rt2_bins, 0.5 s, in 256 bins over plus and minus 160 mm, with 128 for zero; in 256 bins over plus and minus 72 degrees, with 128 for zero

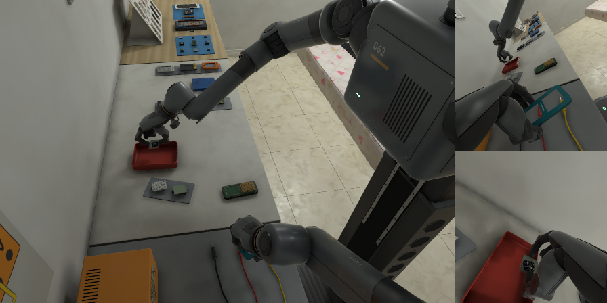R 597 -409 47, 0 0 -100, 95 -31 0, 16, tips 17 24 108, 26 67 110, 6 45 65, -13 42 58. L 394 53 78, -1 0 -100, -30 95 0, 43, tips 16 -16 123, 26 -76 124, 6 -76 125, -14 -43 57. Base. Camera 556 400 783, -19 -68 -70, -97 25 2

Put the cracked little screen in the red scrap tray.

0 125 128 102 128 128 128 253 128 128 128 128 128 128 128 128 128 128 128 128 128 128 128 128 128 128 182 128 128 128 128 128 128 128 128 128 128 128 128 128 128 128
